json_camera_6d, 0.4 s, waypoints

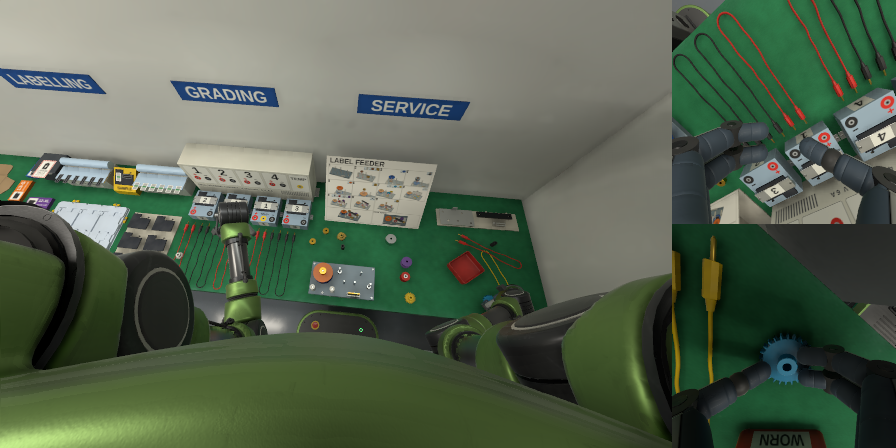R 607 303 964, 0 43 90, -80 54 -25, 23, tips 0 -20 129, 12 20 130, -12 20 130. L -338 23 919, 0 42 91, -70 -65 31, 28, tips 0 23 129, 12 -22 131, -12 -22 130. Base. Camera 1010, 0 -42 -91
{"right": {"position": [0.607, 0.303, 0.964], "rotation": [0.594, 0.727, -0.343, -0.804, 0.538, -0.253], "gripper": 0.023, "thumb": [0.000, -0.020, 0.129], "index": [0.012, 0.020, 0.130], "middle": [-0.012, 0.020, 0.130]}, "left": {"position": [-0.338, 0.023, 0.919], "rotation": [-0.718, 0.630, -0.295, -0.696, -0.650, 0.306], "gripper": 0.028, "thumb": [0.000, 0.023, 0.129], "index": [0.012, -0.022, 0.131], "middle": [-0.012, -0.022, 0.130]}, "base": [0.000, 0.000, 0.000]}

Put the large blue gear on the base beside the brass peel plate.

{"right": {"position": [0.607, 0.303, 0.965], "rotation": [0.599, 0.728, -0.333, -0.801, 0.543, -0.252], "gripper": 0.013, "thumb": [0.000, -0.015, 0.129], "index": [0.012, 0.014, 0.131], "middle": [-0.012, 0.013, 0.131]}, "left": {"position": [-0.338, 0.023, 0.919], "rotation": [-0.719, 0.629, -0.295, -0.695, -0.650, 0.308], "gripper": 0.028, "thumb": [0.000, 0.022, 0.129], "index": [0.012, -0.022, 0.131], "middle": [-0.012, -0.021, 0.130]}, "base": [0.000, 0.000, 0.000]}
